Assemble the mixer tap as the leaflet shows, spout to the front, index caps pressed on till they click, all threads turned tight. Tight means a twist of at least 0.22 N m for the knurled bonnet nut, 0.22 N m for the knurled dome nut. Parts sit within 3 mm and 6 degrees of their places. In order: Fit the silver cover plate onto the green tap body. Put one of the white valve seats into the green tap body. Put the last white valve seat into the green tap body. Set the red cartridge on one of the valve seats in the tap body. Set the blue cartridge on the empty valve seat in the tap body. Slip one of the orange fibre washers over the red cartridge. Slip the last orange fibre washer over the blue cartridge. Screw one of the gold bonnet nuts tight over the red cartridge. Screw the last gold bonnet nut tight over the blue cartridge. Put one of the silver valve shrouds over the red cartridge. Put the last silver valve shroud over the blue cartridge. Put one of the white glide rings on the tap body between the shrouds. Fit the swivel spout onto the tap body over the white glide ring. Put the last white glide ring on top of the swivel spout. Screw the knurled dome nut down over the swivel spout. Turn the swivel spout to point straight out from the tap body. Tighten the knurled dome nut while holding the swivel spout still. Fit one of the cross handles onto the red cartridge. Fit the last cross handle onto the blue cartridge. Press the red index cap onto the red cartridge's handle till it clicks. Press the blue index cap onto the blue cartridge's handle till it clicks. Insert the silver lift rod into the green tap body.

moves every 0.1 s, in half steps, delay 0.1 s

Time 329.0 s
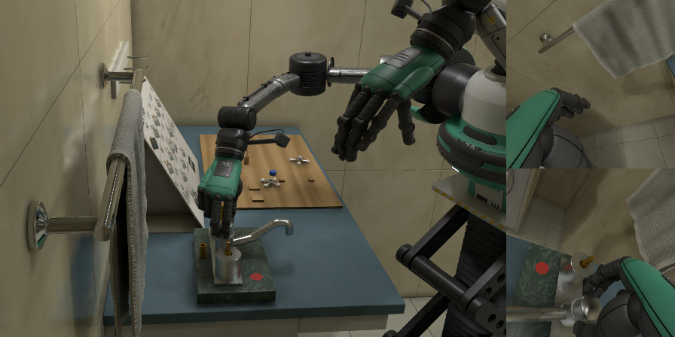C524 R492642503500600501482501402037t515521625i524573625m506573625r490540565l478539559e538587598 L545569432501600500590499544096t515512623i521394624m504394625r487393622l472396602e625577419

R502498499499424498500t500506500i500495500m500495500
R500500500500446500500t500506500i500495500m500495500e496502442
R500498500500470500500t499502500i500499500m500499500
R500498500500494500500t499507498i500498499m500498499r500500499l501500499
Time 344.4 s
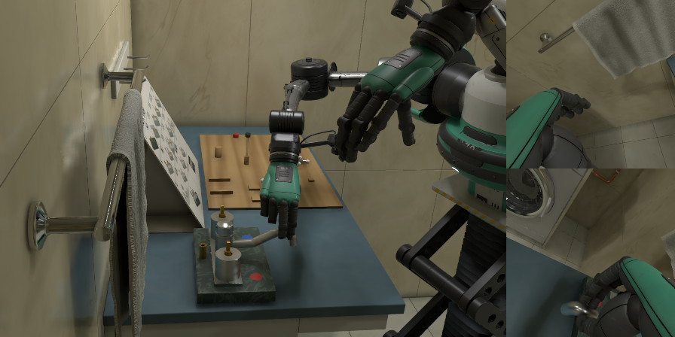C524 R523642499500600500492500400011t515528624i523555626m506555626r490540559l479540554e541591606 L545569432501600500590499544096t515512623i521394624m504394625r487393622l472396602e625577419

R499500507500496500500m498481489l500501498
R502500508500496500500
R502500508500496500500r500501499
R502500508502496499500
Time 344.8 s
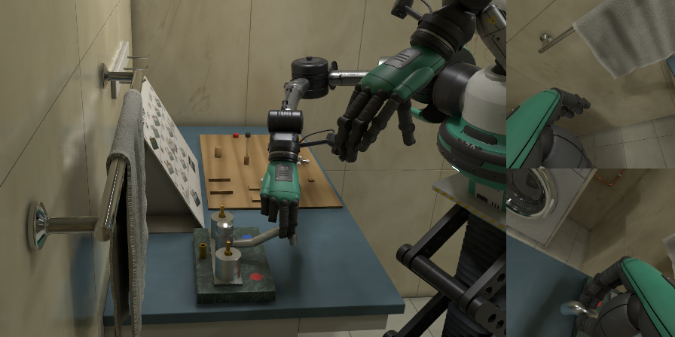C524 R523642500500600499495499400011t516529624i523555626m507555626r490541557l478541551e541590607 L545569432501600500590499544096t515512623i521394624m504394625r487393622l472396602e625577419

R500500509502496499500
R500500509r499502499l500501500
R500500509500496500500
R500500509500496500500
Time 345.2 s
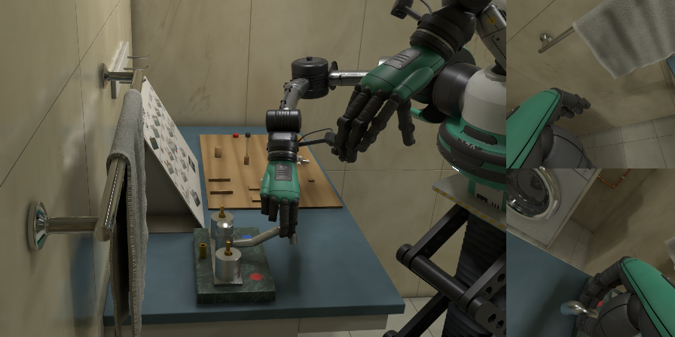C524 R523642501500600500497500400011t516529624i523555626m507555626r490542556l478541551e541591607 L545569432501600500590499544096t515512623i521394624m504394625r487393622l472396602e625577419

R500500509500496500500
R500500509502496499500
R500500509502496499500
R500500509
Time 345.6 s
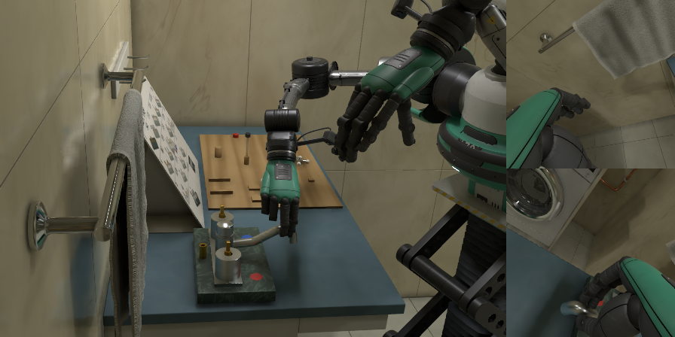C524 R523642502500600499500499400011t516529624i523555626m507555626r489543556l478542551e542591608 L545569432501600500590499544096t515512623i521394624m504394625r487393622l472396602e625577419

R500500509500496500500
R500500509500496500500
R500500509500496500500m497480488
R500500509502496499500
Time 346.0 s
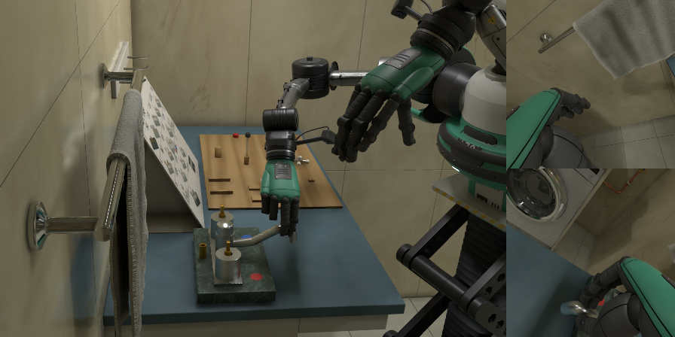C524 R523642503500600499503499400011t516529624i523555626m507555626r489543556l478542551e542591608 L545569432501600500590499544096t515512623i521394624m504394625r487393622l472396602e625577419

R500500509502496499500
R500500509500496500500
R500500509
R500500509500496500500
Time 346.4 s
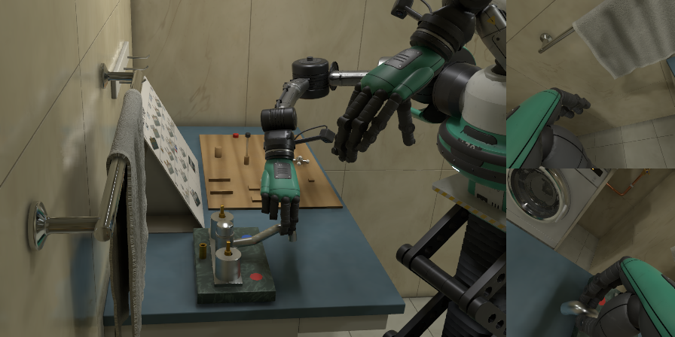C524 R523642504500600499506499400011t516529624i523555626m507555626r489543556l478542551e542591609 L545569432501600500590499544096t515512623i521394624m504394625r487393622l472396602e625577419

R500500509
R500500509502496499500
R500500509503496501500
R500500509501496502500t502534486i497482492
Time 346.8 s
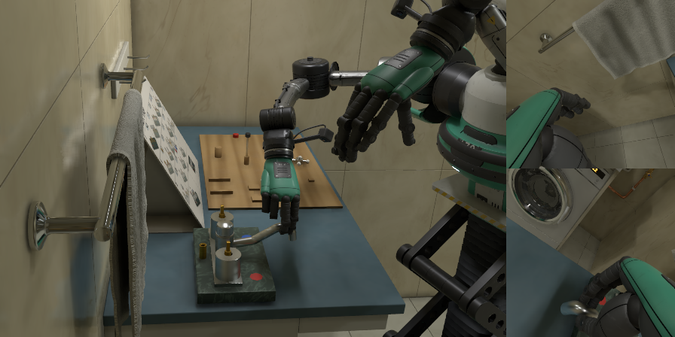C524 R523642504500600499508499400011t516529624i523555626m507555626r489543556l478542551e542591609 L545569432501600500590499544096t515512623i521394624m504394625r487393622l472396602e625577419

R500500509500496500500
R500500509
R500500509502496499500i491487494
R500500509
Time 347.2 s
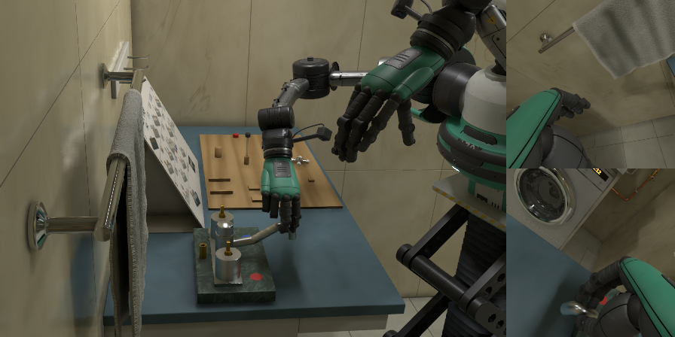C524 R523642505500600499511499401011t516528624i529553625m507555626r489543556l478542551e542591610 L545569432501600500590499544096t515512623i521394624m504394625r487393622l472396602e625577419

R497500508500496500500
R497500508500496500500t504534486i494483492m498479488
R497500508501496502500
R497500508i497481491
